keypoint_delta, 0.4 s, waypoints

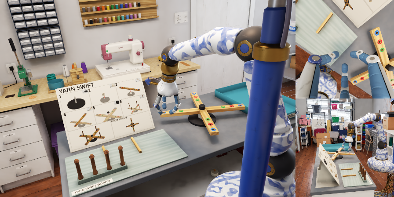R 41 472 901, -12 98 14, 82 2 58, 34, tips 0 -25 147, 22 12 147, -22 13 146. Base. Camera 641, -3 42 91, 100 8 0

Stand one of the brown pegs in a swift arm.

R400499399494496489450492516t500501500i500500500m501500500 B500500500
